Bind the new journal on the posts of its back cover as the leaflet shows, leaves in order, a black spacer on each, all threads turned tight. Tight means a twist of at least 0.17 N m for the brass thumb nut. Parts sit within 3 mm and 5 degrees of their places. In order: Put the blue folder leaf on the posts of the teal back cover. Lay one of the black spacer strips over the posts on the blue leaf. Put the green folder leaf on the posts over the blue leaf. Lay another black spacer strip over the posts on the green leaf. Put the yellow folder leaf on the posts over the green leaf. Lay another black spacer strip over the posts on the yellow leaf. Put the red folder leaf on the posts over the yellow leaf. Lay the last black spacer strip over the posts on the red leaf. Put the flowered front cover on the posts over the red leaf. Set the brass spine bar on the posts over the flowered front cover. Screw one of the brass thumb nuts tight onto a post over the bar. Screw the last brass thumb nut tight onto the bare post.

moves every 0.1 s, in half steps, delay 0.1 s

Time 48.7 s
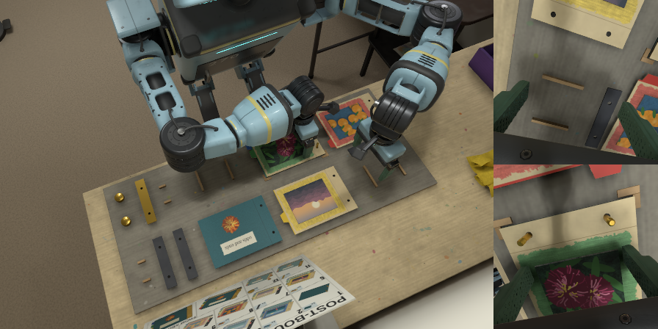C563 R525736387498600501539502408102e458676350 L569717360501600501454500589102e607670426

hold
R498468499500502500462
R496438494500504500500
R474438470500516500500
R447460444500530500500
R427480423500542500500
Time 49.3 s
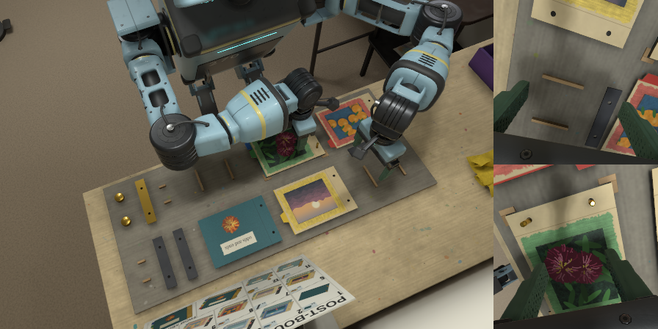C563 R520725380499600501527501404064e450670347 L569717360501600500454500589102e607670426

R417496413499548502500e396494476
R416504411499550502500e392492483
R415504408499550502500
R415504408499550502500
R416504411500550500500
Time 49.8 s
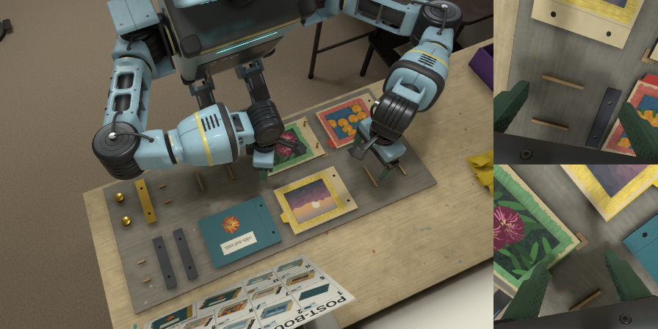C563 R497725356498600501481501402064e421669343 L569717360501600500454500589102e607670426

R416504411500550500500
R417502409499550502500
R415504408499550502500
R415504408499550502500e430498519
R416504411499548502500
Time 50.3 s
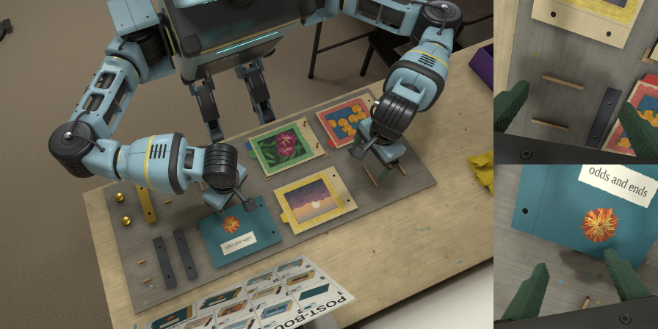C563 R474726331499600502438501422064e399671346 L569717360501600501454500589102e607670426

R418502411497548501500
R418504411498548499500
R421504414500548500500
R436502432499538502500
R457502452497526501500
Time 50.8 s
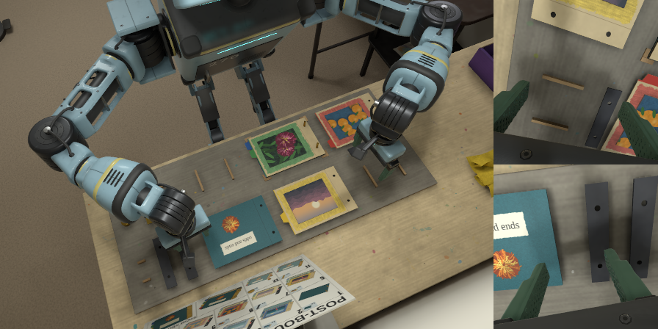C563 R453727308499600502411500455064e389672350 L569717360501600501454500589102e607670426

R479500476
R494500494500504500500
hold
hold
R500500500
R500502500499500502472
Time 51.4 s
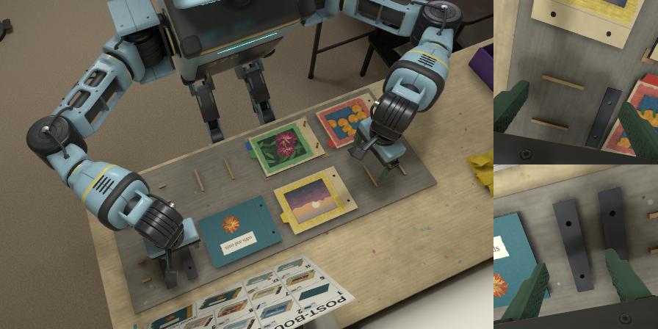C563 R451727305499600502408500461064e389672350 L569717360501600501454500589102e607670426

R501514498
R503526499e505502497
R503532499
R503530499
R500530500
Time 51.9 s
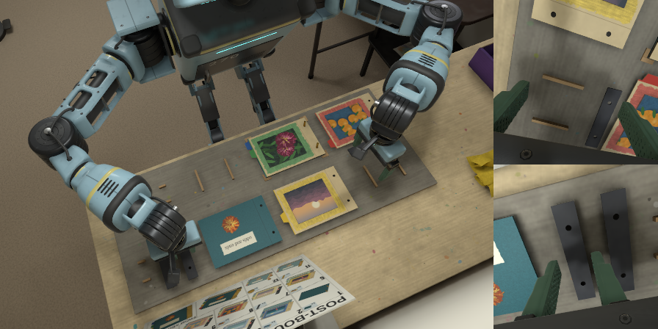C563 R451732305498600502408499461036e389674350 L569717360501600501454500589102e607670426

R500526500
R500516500
hold
R500500500
hold
R500500500500500500464
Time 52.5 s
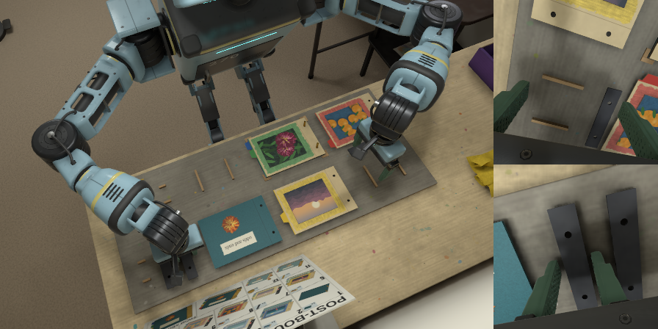C563 R451737305498600502408499461036e390675350 L569717360501600501454500589102e607670426

hold
R500500500
hold
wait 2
R501468503
R509440510
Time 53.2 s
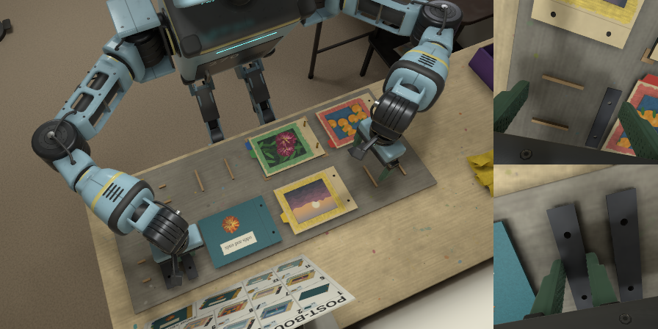C563 R451736305498600502408499461025e389675350 L569717360501600501454500589102e607670426

R537446535
R565472564
R583488579e532486487
R588498584
R587500586
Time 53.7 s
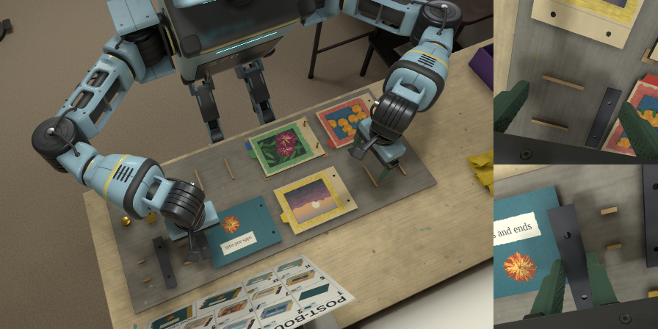C563 R466726319498600501408498461025e396670347 L569717360501600501454500589102e607670426

R585500586
R586500584
R587500586e573496484
R587500586e582492487
R587500586e587494491
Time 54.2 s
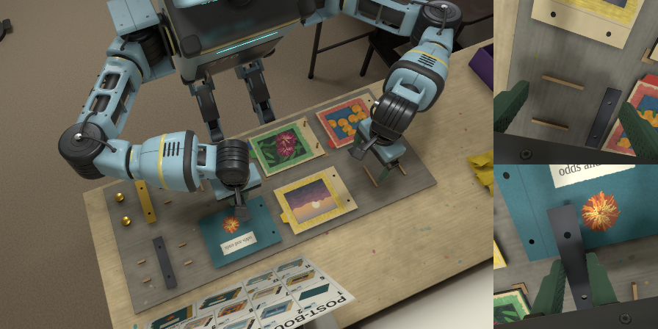C563 R489726343498600501408498461025e415670343 L569717360501600501454500589102e607670426

R588500584e590492496
R588500584
R588498584
R585500586
R585500586
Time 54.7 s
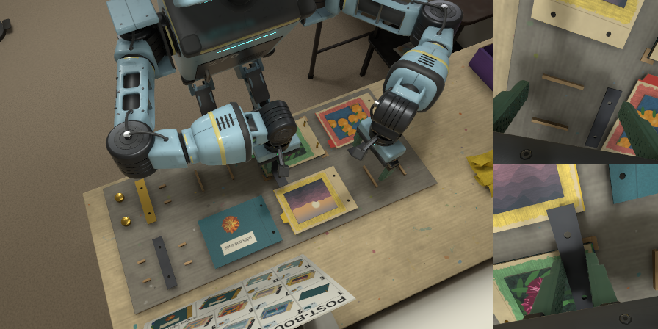C563 R512726366497600500408498461025e442669345 L569717360501600501454500589102e607670426

R588500584
R583500580
R573502571
R549514548
R525524525
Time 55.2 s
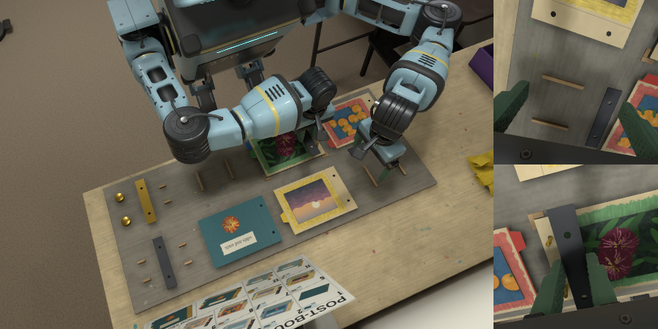C563 R534727388497600500408498461025e466669354 L569717360501600501454500589102e607670426

R509518510
hold
hold
R500502500
hold
R499506502
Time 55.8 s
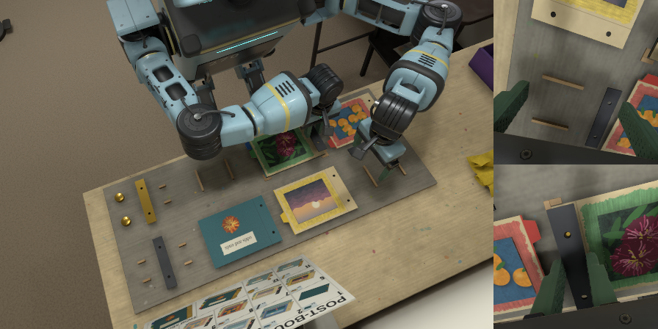C563 R536730390498600500408498461025e467671355 L569717360501600501454500589102e607670426

R499508502
R500506500
hold
hold
R500506500
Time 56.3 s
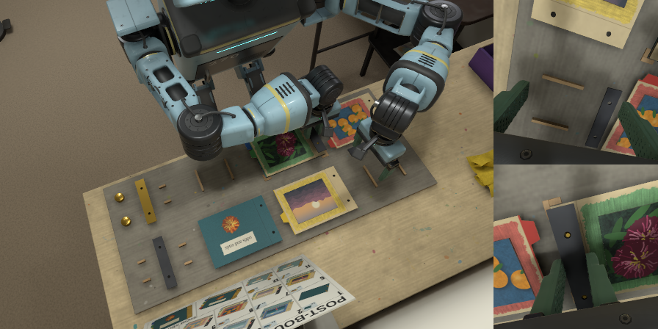C563 R536731390498600500408498461025e468672355 L569717360501600501454500589102e607670426

R500512500
R497510501
R497508501
R500514500
R500522500
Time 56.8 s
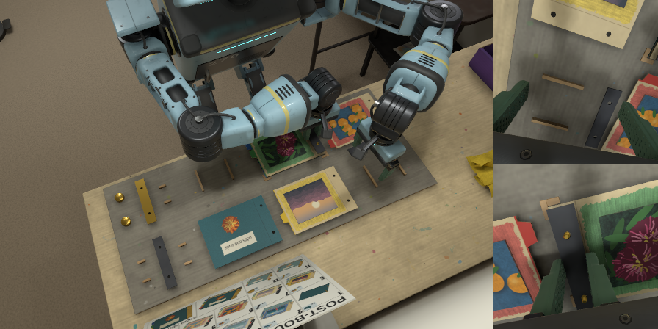C563 R536734390498600500408498461025e467673355 L569717360501600501454500589102e607670426

R500516500
hold
hold
R500502500500502500511
hold
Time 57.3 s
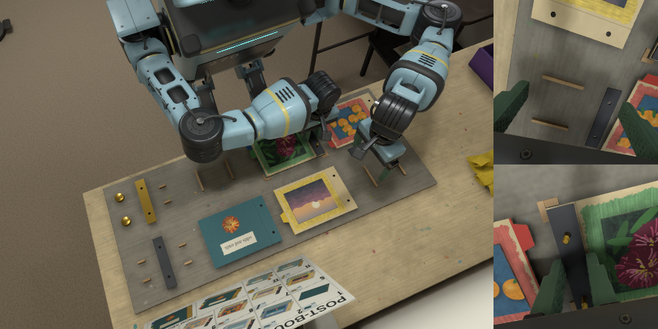C563 R535736390498600500408498461031e468674355 L569717360501600501454500589102e607670426

hold
hold
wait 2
R502470501 L500500500500500500508
R497440495 L497500497
R473438474 L479504489500502500500
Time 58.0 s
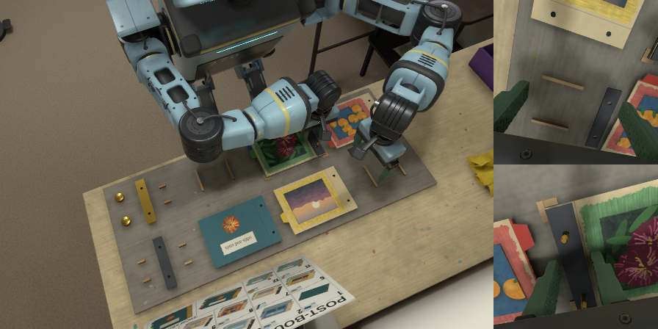C563 R536732390498600500408498462036e467671355 L569717360501600501454500589102e607670426

R447454451 L457510477500504500500
R426476431 L435516461500506500500
R415494421500498500500 L423520453500508500500
R409504419 L418520454498508499500
R409504419 L424518458498506499500
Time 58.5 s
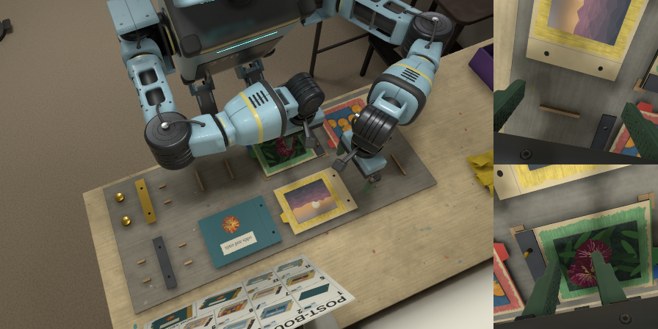C563 R519724374498600500408499461036e444669345 L554721351501600501458500591110e595672413

R409502419 L441514468500504500500
R412502418e399502492 L461510478500504500500
R412504418e401500499 L480504489
R411504420e401502505
R411502420e406504511
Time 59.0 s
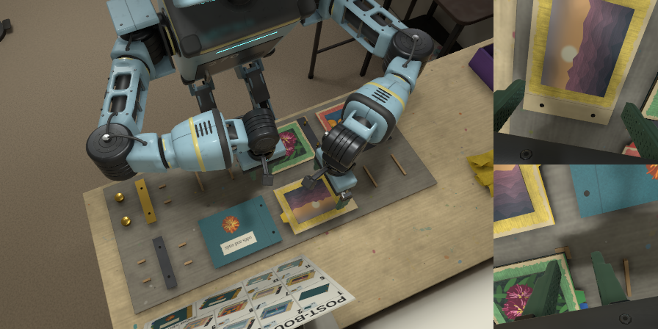C563 R494725351498600501408499461036e415670343 L542724345501600501461500592110e587673407

R412502418e413506515
R412504418499498502500e422502518
R412502418
R412502418
R411504420500500500500 L500502500
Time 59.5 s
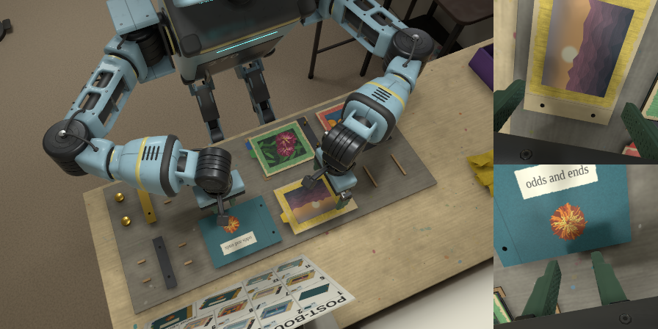C563 R470725329498600501408499460036e394671348 L543724345501600500461500592110e587673407

R412502418
R412502418
R413502420
R418502424
R434502438e487494508
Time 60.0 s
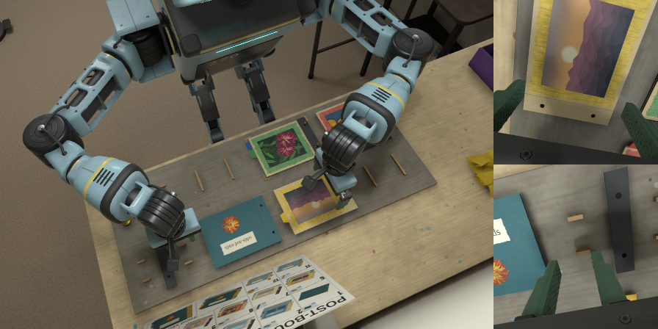C563 R446726306499600502408499460036e385673352 L543724345501600500461500592110e587673407

R455502458
R478500478
hold
R500500500
hold
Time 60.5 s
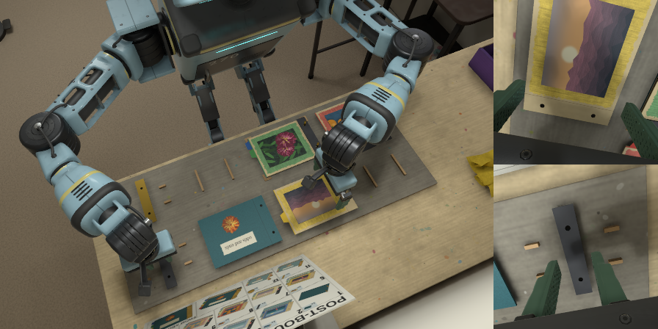C563 R438726298498600502408499460036e384672353 L543724345501600500461500592110e587673407

Re498510499 L500504500500500500491
L501528498
R499500502500498500500 L501552498
L501548498
R500502500500500500500 L499540502
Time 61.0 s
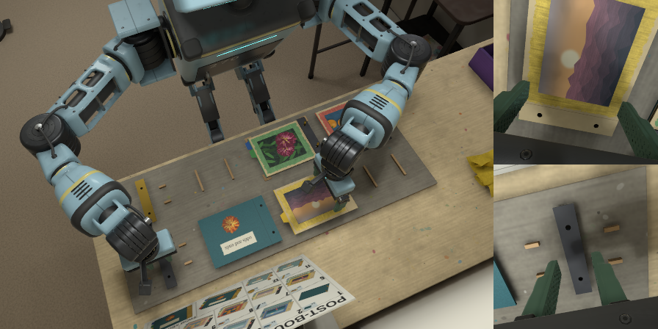C563 R438726298499600501409499459036e384673353 L543732344501600500461500592101e587678407

L500522500
hold
L500500500
hold
L500500500500500500460
L500500500500500500460
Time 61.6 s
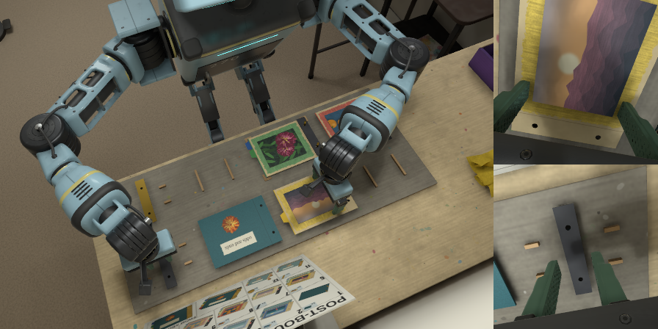C563 R438726298499600501409499459036e384673353 L543735344501600500461500592096e587680407

L500500500500500500460
L500500500500500500490
L500500500500500500490
L500500500500500500490
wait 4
L499466504
L493436515
L476444553
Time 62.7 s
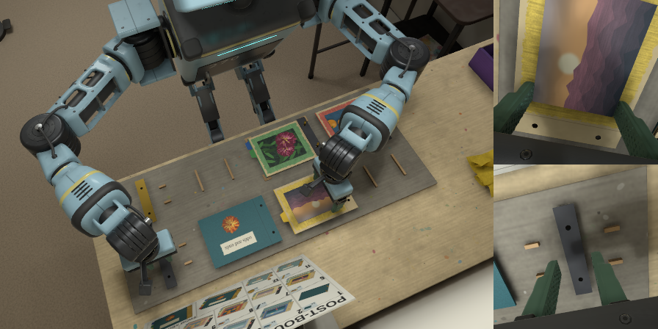C563 R438727298498600501409499459036e384673353 L542730345501600500461500592091e588676407

L460474594
L451490614e535490529
L448498618
L449502616
L454506607
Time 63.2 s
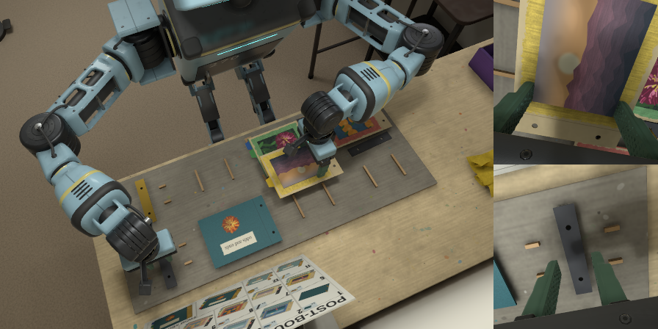C563 R438726298499600501409499459036e384673353 L531724371502600499461501592091e595674413

L466514575
L482524542
L492520516
hold
hold
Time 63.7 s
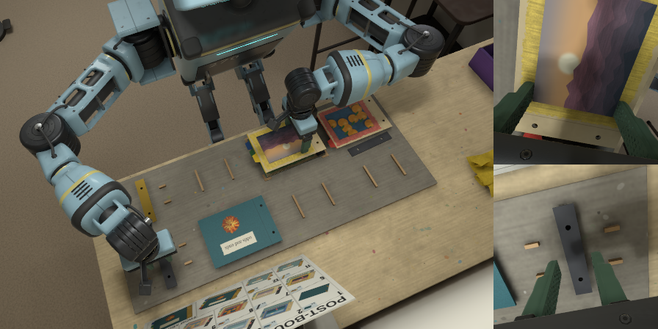C563 R438726298499600501409499459036e384673353 L525728385501600500461501592091e596676413

hold
L501500503
L503502503
L503502503
hold
L500504500
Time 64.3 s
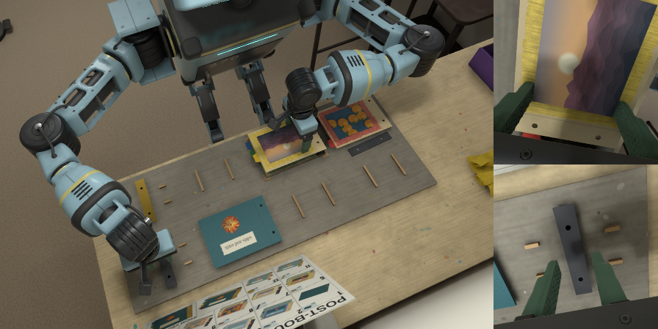C563 R438726298499600501409499459036e384673353 L525729386501600500461501592091e596677414

L501508498
hold
L500502500
hold
hold
L502506501497500501500
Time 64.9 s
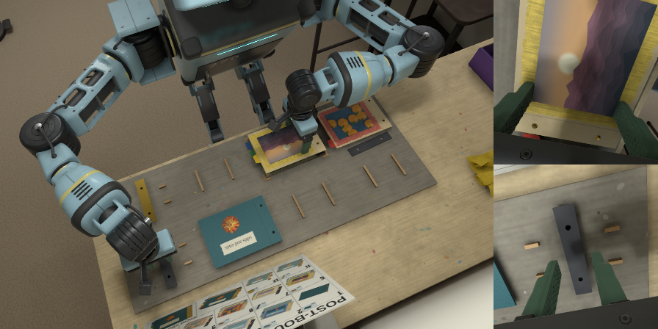C563 R438726298499600501409499459036e384673353 L525730386501600500461501592091e596677414

L501510503
L501510503500500500500
hold
L500504500
hold
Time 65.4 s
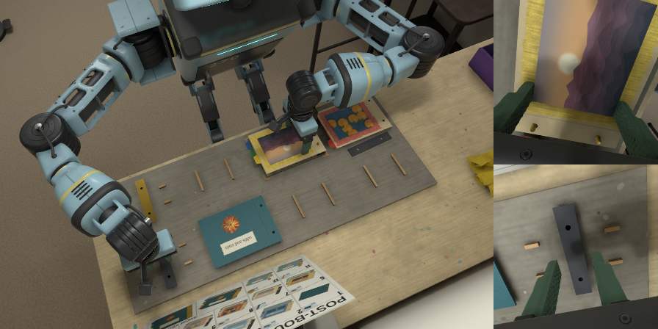C563 R438726298499600501409499459036e384673353 L525732386501600499461501592091e597679414

L498502499
hold
hold
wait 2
L502508501
L502514501
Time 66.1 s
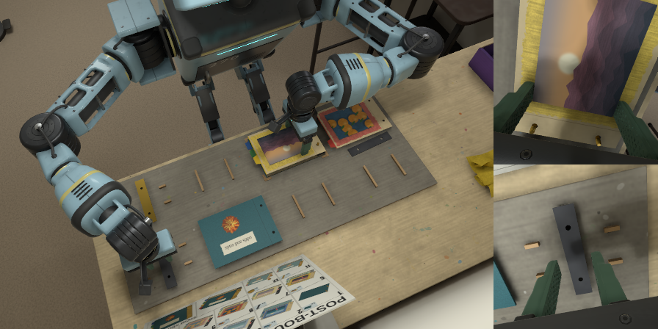C563 R438726298499600501409499459036e384673353 L525733386501600499461501592091e597679414

L500512500
hold
hold
L501500498500500500511
hold
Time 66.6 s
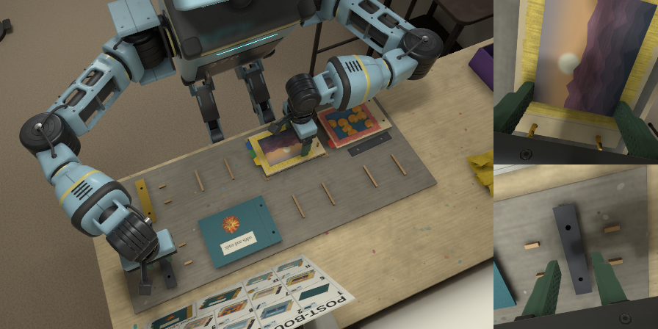C563 R438726298499600501409499459036e384673353 L525734386501600500462500592092e597680414

hold
hold
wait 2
R506526494500502500500 L502466501e502474501
R511548487 L509434503e508456507
R508550490500502500500 L547436510500496500500
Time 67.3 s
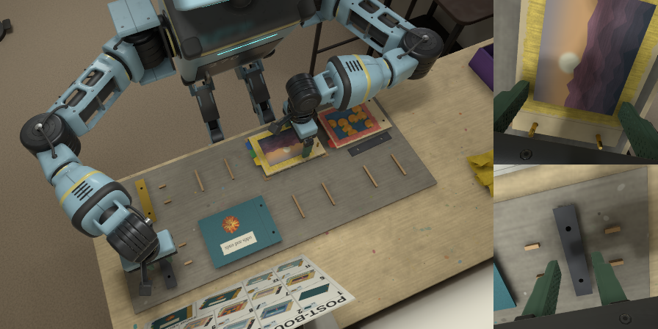C563 R439730298498600501408499460036e386675352 L526729386501600499462501592102e597675415

R503536497 L589456519500494500500
R502520501 L614472525500492500500
L624482527502492501500
L626486527502492501500e565498615
L626486527500492500500e550492614
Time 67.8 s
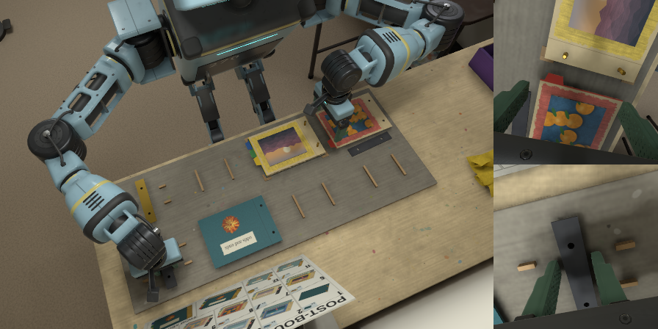C563 R440737297499600501408499461036e386677351 L553719392500600500456500590102e616673441

L624486527501492498500
L618486527501492498500
L594490521500494500500
L567492514500496500500
L535496508
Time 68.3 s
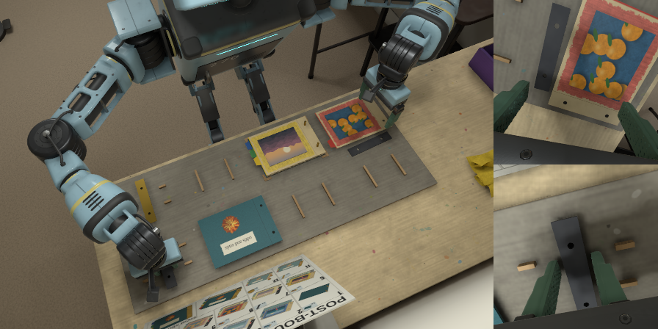C563 R440737297499600501408499461036e386677351 L582716399500600500450500587102e623673464

hold
hold
hold
hold
hold
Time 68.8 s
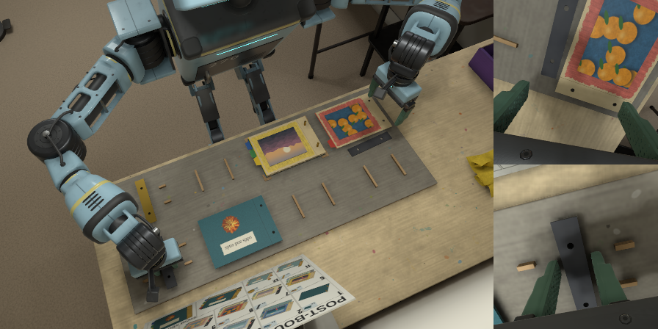C563 R440737297499600501408499461036e386677351 L585716399500600500450500586102e623673465

R500500500500500500464
hold
hold
hold
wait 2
R504468501
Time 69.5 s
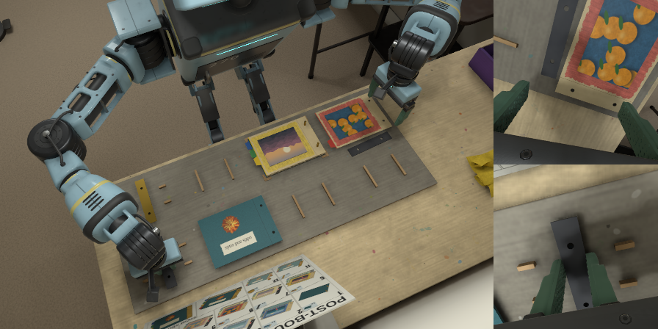C563 R440737297499600501408499461025e386677351 L585715399500600500450500586102e623673465

R510440508
R537446534
R566472562
R584488577
R589496580
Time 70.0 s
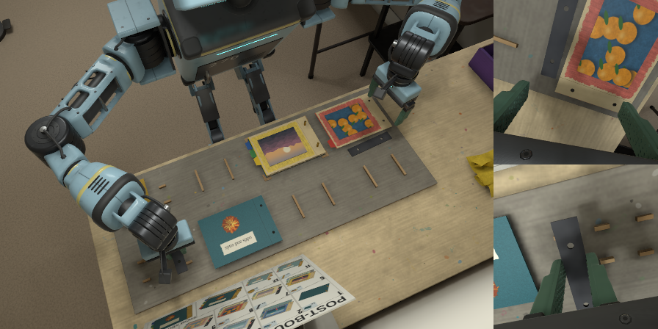C563 R452726308498600501408499461025e388673350 L585716399500600500450500586102e623673465

R590500583
R590500583e546490482
R591500581
R591500581
R590502583
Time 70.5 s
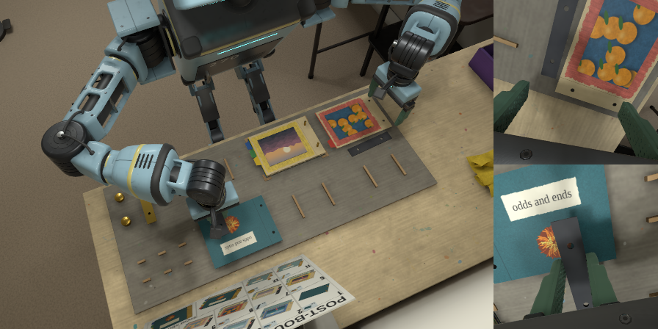C563 R476726331498600501408498461025e401672346 L585716399500600500450500586102e623673465

R590500583
R589500580e585492486
R589500580
R591500581500500500500
R591498581
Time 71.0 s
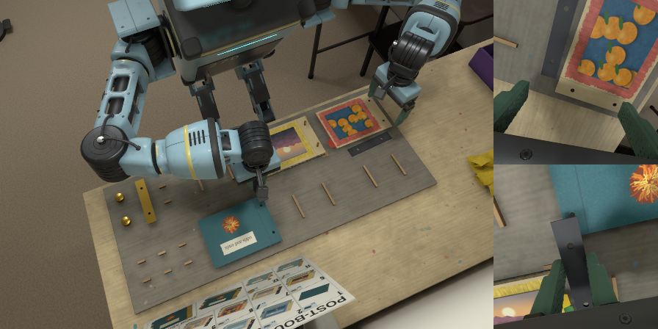C563 R501726353497600500408498461025e425671342 L585715399500600500450500586102e623673465

R591500581
R591500581
R589500580
R589500580e601494532
R584500577e599490539
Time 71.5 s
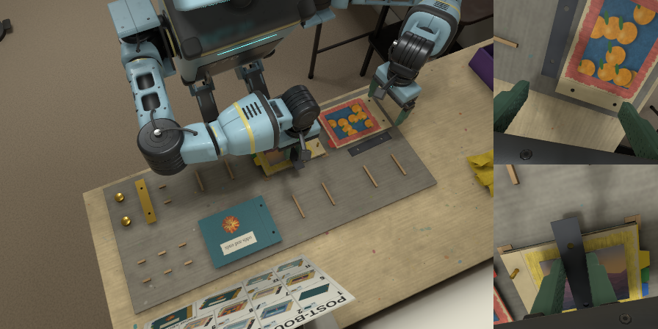C563 R525726376497600500408497461025e454671348 L585715399500600500450500586102e623673465

R576502570
R552512547
R526524523
R510518508
hold
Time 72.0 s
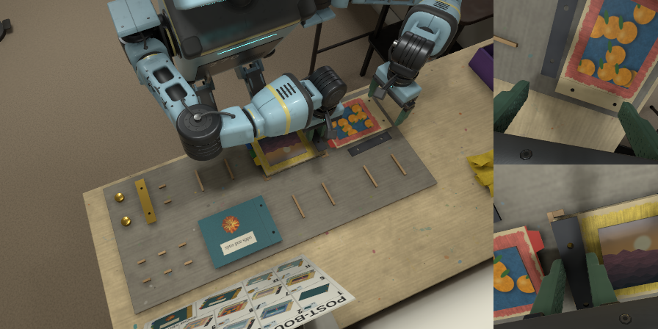C563 R537730387498600500408498461025e468672355 L585716399500600500450500586102e623673465

hold
hold
R499502502499498502500
R499502504
hold
R499500502
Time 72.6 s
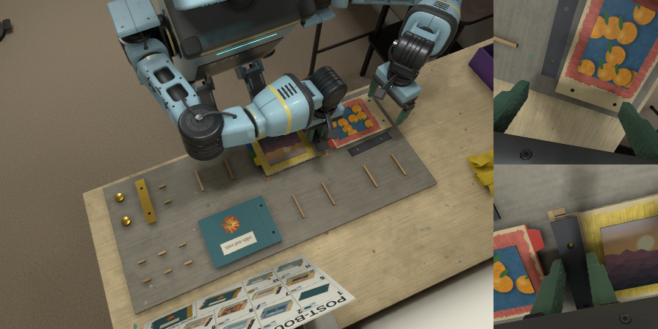C563 R537730387497600499408497460025e468672355 L585716399500600500450500586102e623673465

R500506500
R500510500
hold
hold
hold
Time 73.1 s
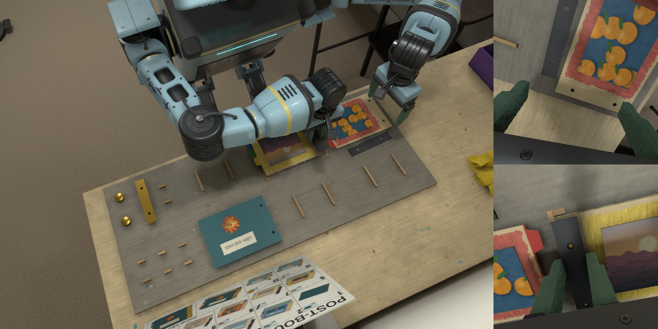C563 R537731387497600499408497460025e468673355 L585716399500600500450500586102e623673465

R500506500
R500512500499502502500
R500510500
R500506500
R500510500
R500514500
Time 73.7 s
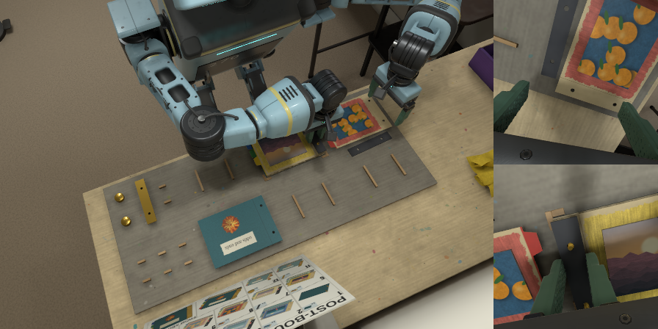C563 R537733387496600499408496461025e469674355 L585716399500600500450500586102e623673465

R500510500
hold
hold
R500500500500500500511
hold
